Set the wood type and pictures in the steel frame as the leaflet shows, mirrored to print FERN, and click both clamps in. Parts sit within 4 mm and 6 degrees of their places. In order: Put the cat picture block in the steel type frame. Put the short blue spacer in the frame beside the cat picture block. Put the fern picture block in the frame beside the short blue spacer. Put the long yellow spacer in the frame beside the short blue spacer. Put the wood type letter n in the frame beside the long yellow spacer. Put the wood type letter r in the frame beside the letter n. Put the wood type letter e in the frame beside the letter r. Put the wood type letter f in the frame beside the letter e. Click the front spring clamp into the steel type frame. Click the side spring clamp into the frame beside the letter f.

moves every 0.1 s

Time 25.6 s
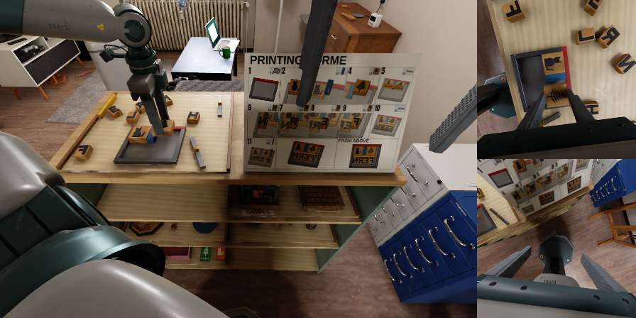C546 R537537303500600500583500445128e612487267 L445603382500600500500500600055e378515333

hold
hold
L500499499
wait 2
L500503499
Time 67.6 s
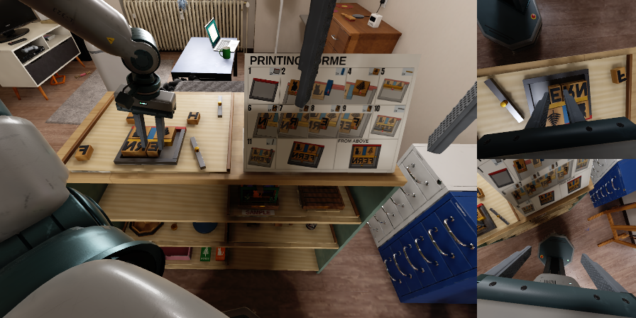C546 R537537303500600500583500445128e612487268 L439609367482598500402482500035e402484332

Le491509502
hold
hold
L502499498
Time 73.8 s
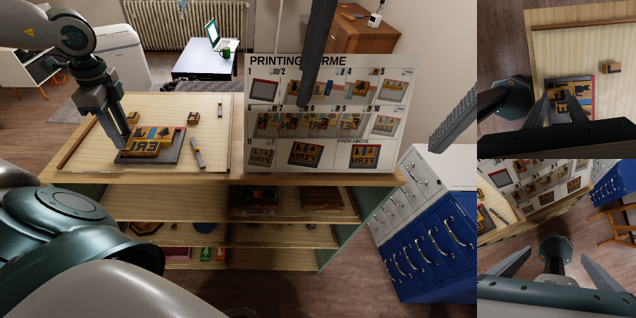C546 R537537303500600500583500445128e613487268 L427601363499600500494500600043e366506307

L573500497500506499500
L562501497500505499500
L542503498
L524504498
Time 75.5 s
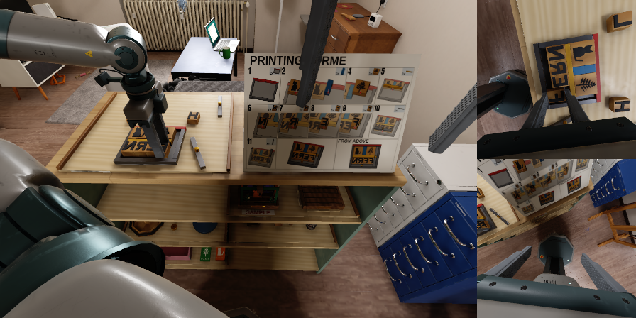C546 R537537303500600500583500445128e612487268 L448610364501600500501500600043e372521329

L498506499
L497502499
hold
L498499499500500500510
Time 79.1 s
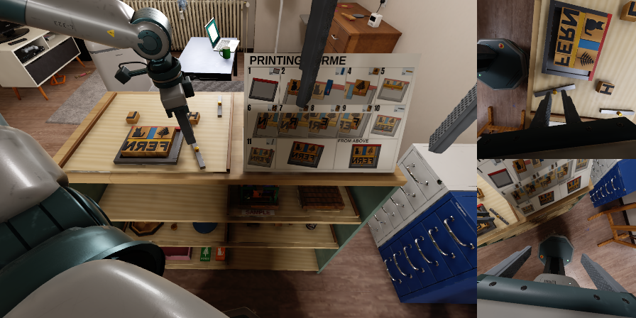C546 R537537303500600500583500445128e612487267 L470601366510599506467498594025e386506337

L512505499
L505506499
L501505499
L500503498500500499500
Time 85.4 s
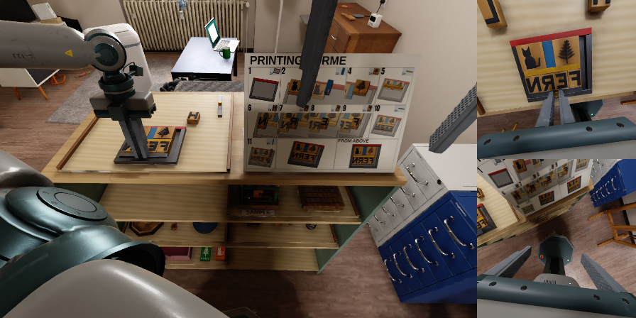C546 R537537303500600500583500445128e613487268 L435610358500599486600500499012e366524321

L501505499
hold
hold
hold
L501503499
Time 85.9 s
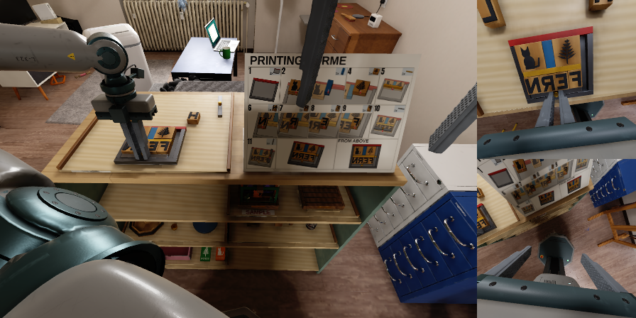C546 R537537303500600500583500445128e613487268 L435611358500599486600500499012e366525321

L500505499
L500507499
L500510499
L501512499
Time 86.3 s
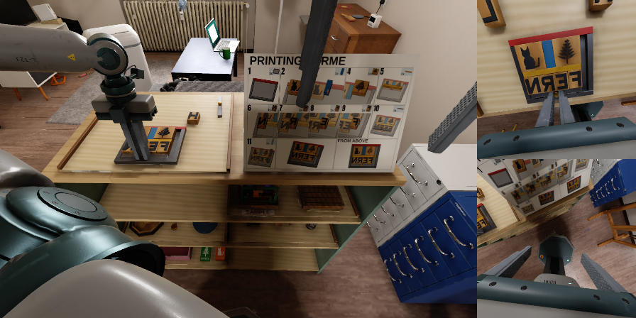C546 R537537303500600500583500445128e612487268 L434611359500599487600500499012e366525322

L501513499
hold
L501511499
L501508499
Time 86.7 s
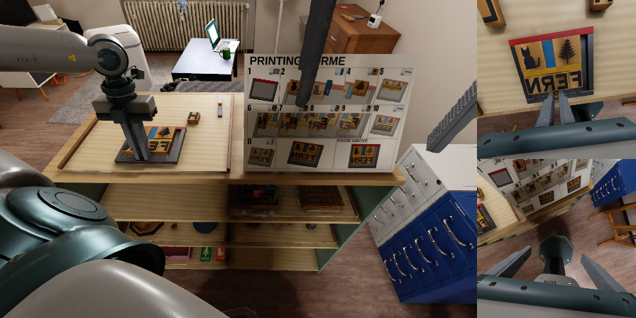C546 R537537304500600500583500445128e612487269 L434612359500599487600500499012e366525322

L501504499
L501500499
L501498499
L501497499
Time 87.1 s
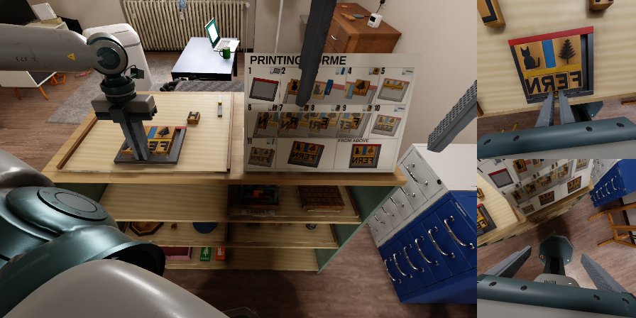C546 R537537303500600500583500445128e612487268 L435611358500599486600500499012e366525321

hold
hold
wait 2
L501497499500500500510
L501497499500500500509
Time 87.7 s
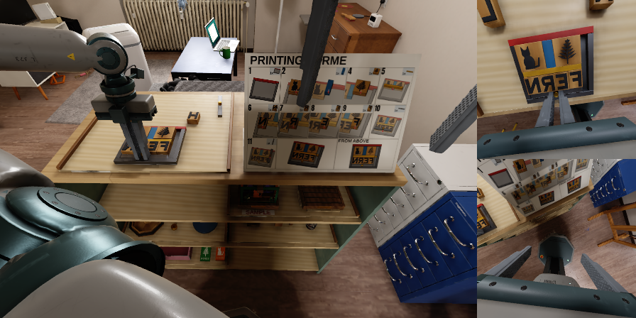C546 R537537303500600500583500445128e613487267 L435611358500599486600500499013e366525321

hold
hold
L500497499
L500493499
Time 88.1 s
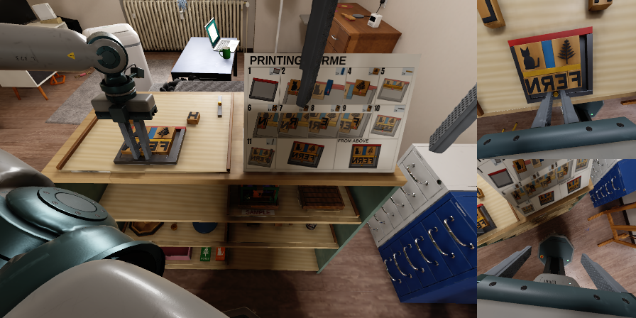C546 R537537303500600500583500445128e612487268 L435611358500599486600500499021e366525321

L501485500500499500500
L502475501500498500500
L507471508501493500500
L516475519502486501500
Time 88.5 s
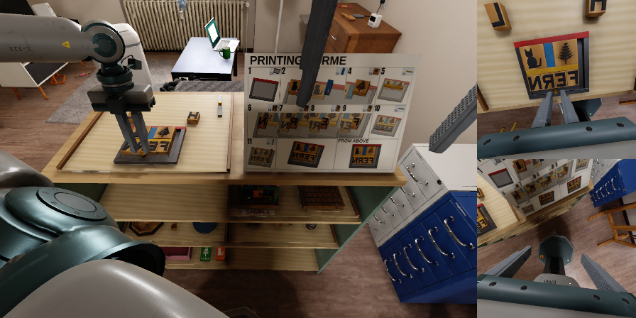C546 R537537303500600500583500445128e613487268 L435604359500599486600500502021e366524321

L520484524502483501504
L519493523501484501500
L514497517501487500500
L511499513501490500500e507529518
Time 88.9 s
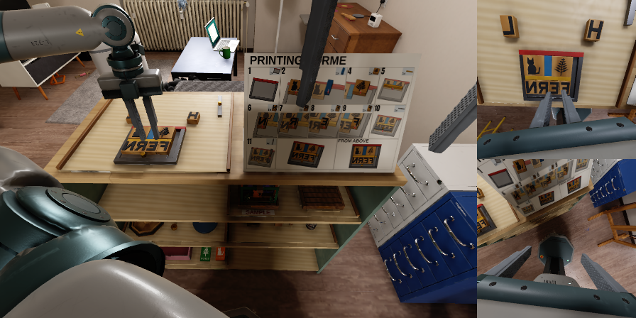C546 R537537303500600500583500445128e612487267 L441600367502599488598501520025e368534329

L510498511501491500500e508522516
L510499511501491500500
L510500511501490500500
L510500511501491500500
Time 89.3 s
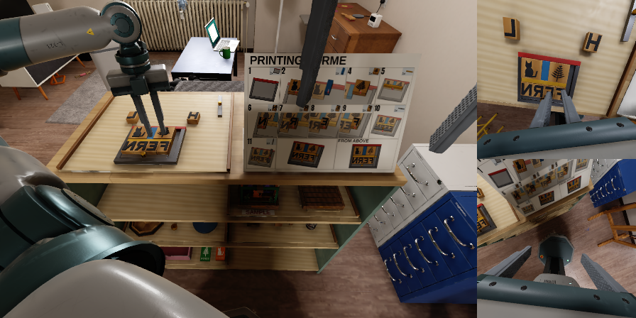C546 R537537303500600500583500445128e612487267 L444600371503599489595501531025e371540334

L510499512501491500500
L511498513501490500500
L517498520501485500500
L524498530502478500500
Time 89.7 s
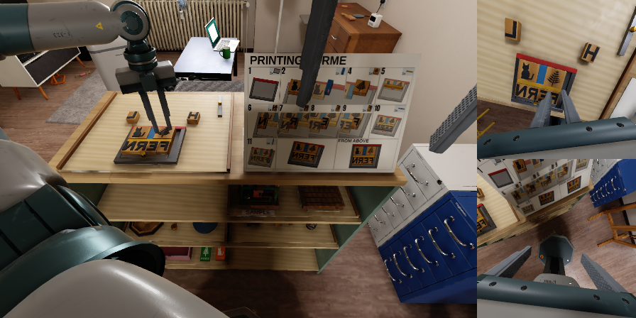C546 R537537303500600500583500445128e612487267 L448600376504599490591501542025e375529336

L531499539502473500500
L539499548502466500500
L545499556502461499500
L549498561502457498500
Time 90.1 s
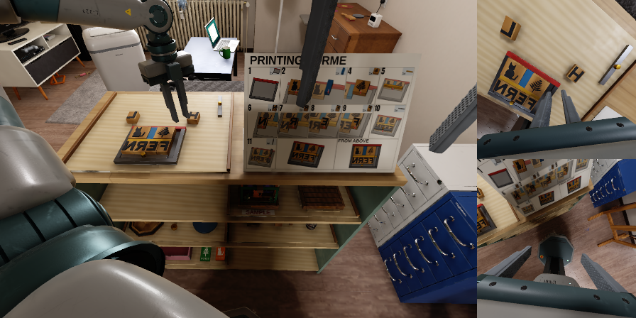C546 R537537303500600500583500445128e612487267 L459600391506600492570501572025e391512345

L550498564502455498500
L550498564501455497500
L549498563501456497500
L544499555501461496500
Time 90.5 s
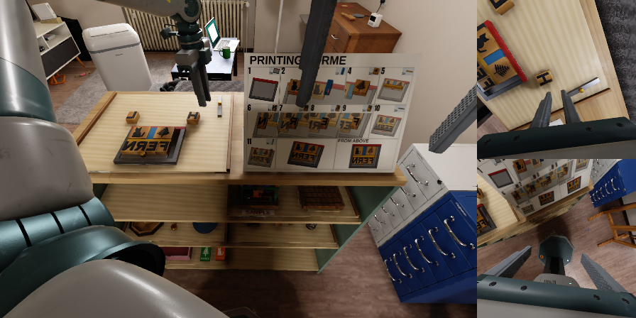C546 R537537303500600500583500445128e612487267 L476600413510599496526501597025e413505356

L536499546501467497500
L524501530501478497500
L513502517501487498500
L505504507
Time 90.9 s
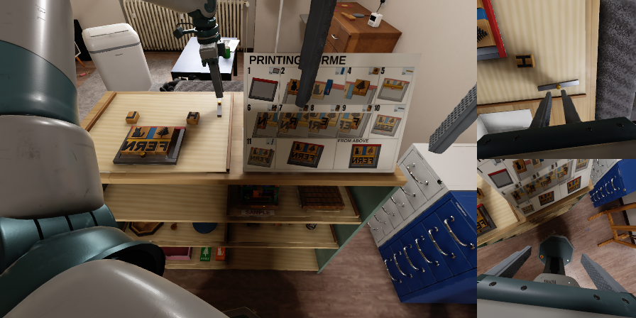C546 R537537303500600500583500445128e612486267 L485601425513599500496501600025e426506362

L501504502
L500503500
L500502499
hold
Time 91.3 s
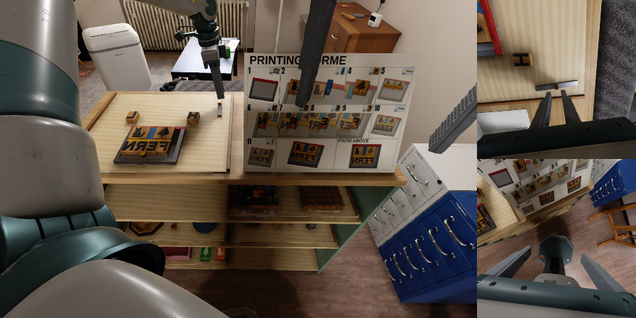C546 R537537303500600500583500445128e612486267 L486603426514599501494500600025e427506362

hold
hold
L499504498
L499509499
L499515499
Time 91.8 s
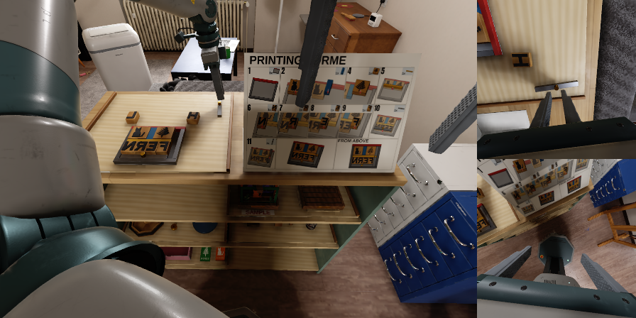C546 R537537303500600500583500445128e612486267 L485605426514599501494500600025e427507363

L500518500
L500517499
L500513499501499500500
L500508499
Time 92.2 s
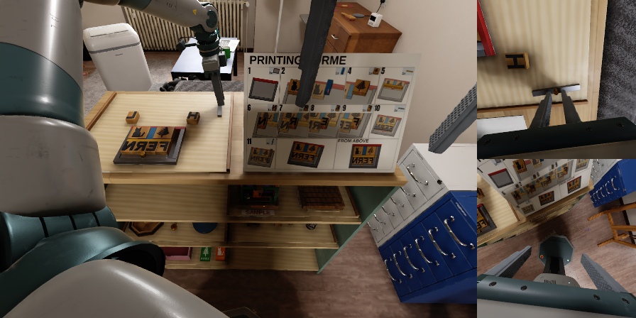C546 R537537303500600500583500445128e612486267 L485611427514599501494500600025e428509364

L500504498
L500501498500500500500
hold
L500499499500500500483
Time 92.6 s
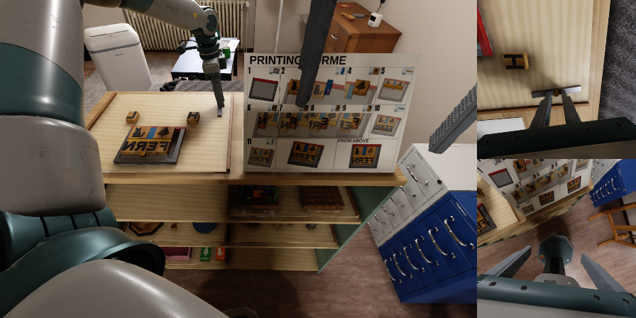C546 R537537303500600500583500445128e612486267 L485612427514599501493500600025e428510364

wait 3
L500499498500500500496
hold
hold
L500494498
L500489498
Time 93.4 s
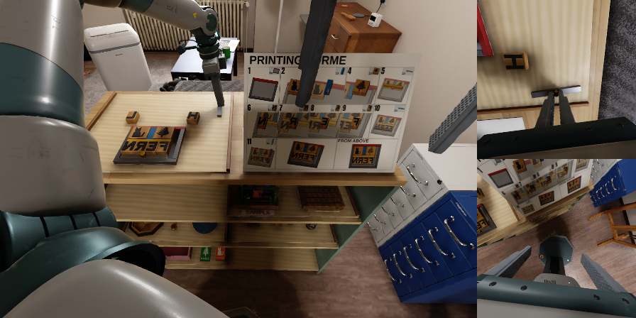C546 R537537303500600500583500445128e612486267 L485612426514599501493500600012e428510364

L500476498
L499468496
L494467487
L487475475500501500500e476488486
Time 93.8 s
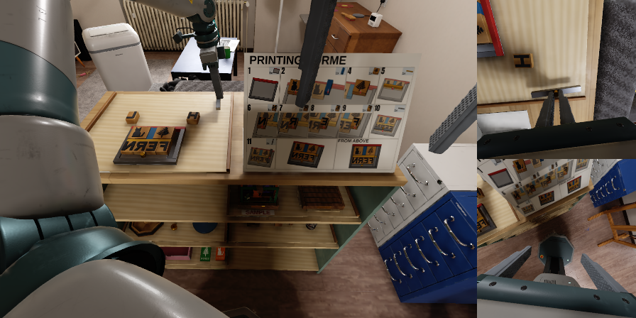C546 R537537303500600500583500445128e612486267 L484602424514599501493500600012e426506361

L475485456500502500500
L465493440500503500500
L457497428
L455498423499503501500
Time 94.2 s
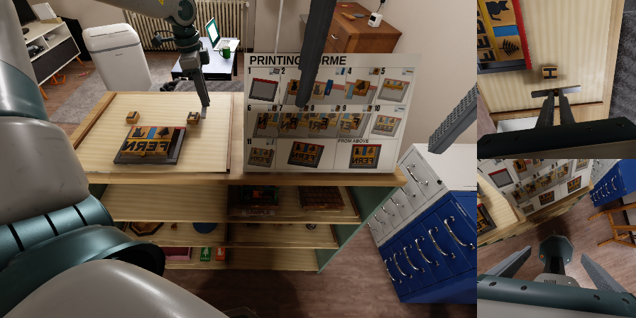C546 R537537303500600500583500445128e612487267 L473600406515599502496498600012e408502351

L458498426499503501500e434511460
L462499433e439520463
L465500439499502501500e446523465
L468501446499502501500e455519466
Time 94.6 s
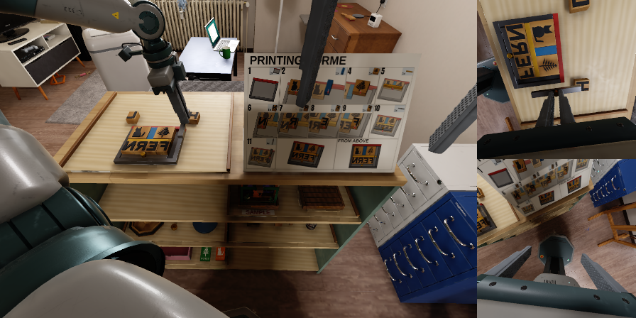C546 R537537303500600500583500445128e612487267 L461600384515599502498498600012e386507337

L474501454e465516471
L483503468e476516482
L491505482499501501500e487515494
L496507493
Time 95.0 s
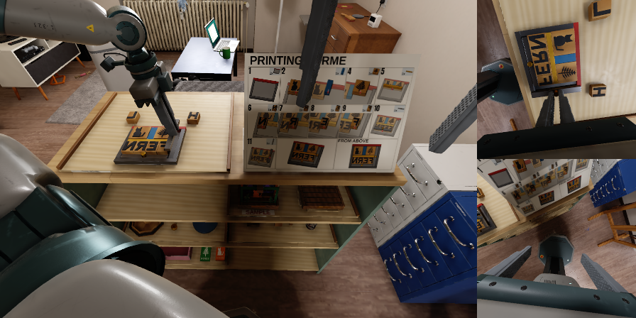C546 R537537303500600500583500445128e613487268 L455602374514599501500499600012e376512330

L498507498
L499505499
L499502498
hold
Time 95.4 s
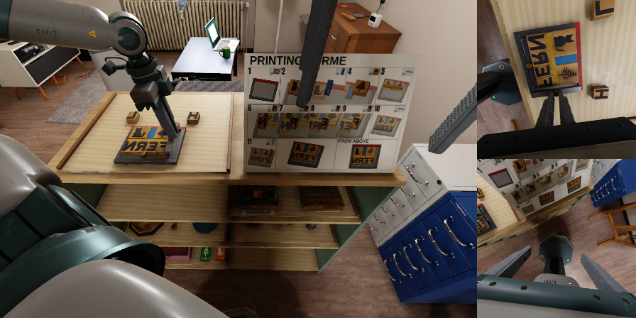C546 R537537303500600500583500445128e612487267 L455604374514599500500500600012e376514330

hold
hold
L501497499
L501496499
L500492499
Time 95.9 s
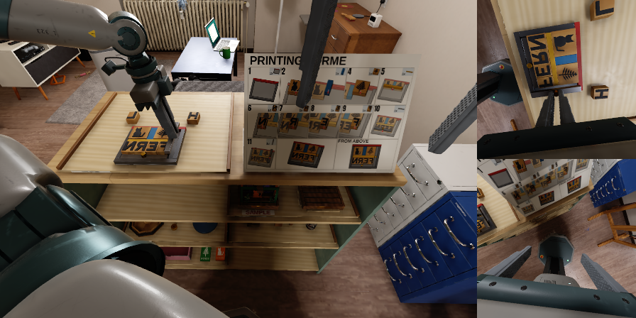C546 R537537303500600500583500445128e612487267 L455604374514599500500499600012e376514330

L500490498500500498500
L500489498500500494500
L500492498500500489500
L500494499500500484500
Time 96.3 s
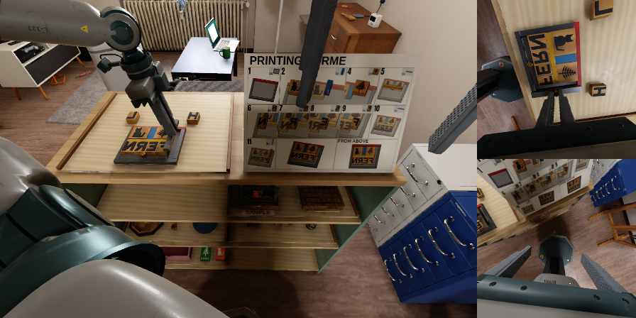C546 R537537303500600500583500445128e612487268 L455601374520598500500499600012e372516327

L500497499500500482500
L500501499500500486500
L500504498500499491500
L500507498
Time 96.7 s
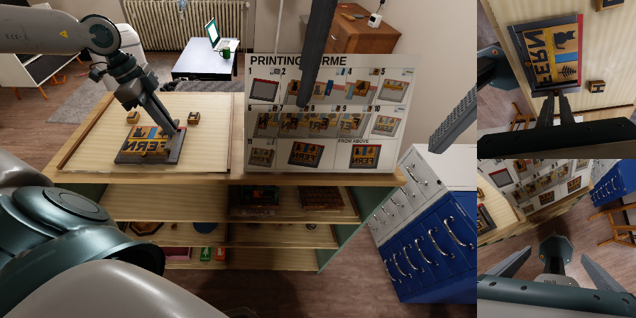C546 R537537303500600500583500445128e613487268 L455601374536593501500499600012e367519320

L500507499500500499500
L500506499
hold
hold
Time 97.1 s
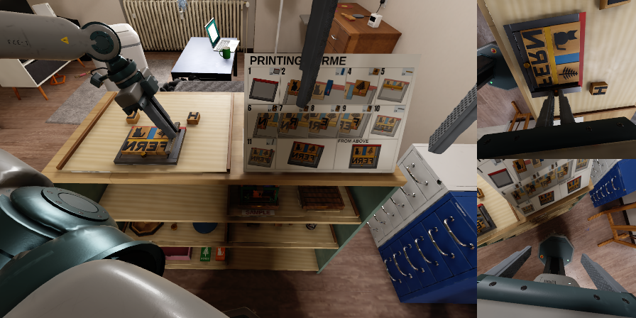C546 R537537303500600500583500445128e613487267 L455604374537593500500500600012e367520320

hold
hold
L500502499
L500506499
L500509499
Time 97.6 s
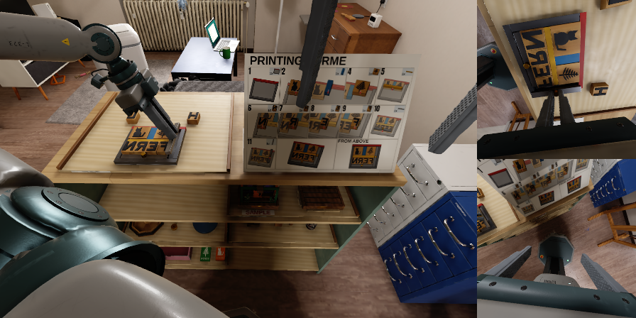C546 R537537303500600500583500445128e613487268 L455605374537593500500500600012e367520320

L500510499
L500510499
L500509498
L500508498
